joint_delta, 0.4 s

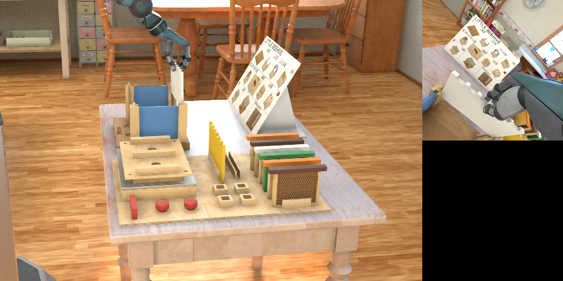R joints 101 50 75 16 -2, -63 -702 244, -2 -2 -100, -17 -99 2, 2, tips 15 37 124, 25 54 126, 7 55 126. Torso joints 716. Base. Camera -2022 -47 804, 86 -34 -37, -36 -93 2

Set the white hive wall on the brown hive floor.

R503538506452526498t501520492i497491496m499490495 B500500500
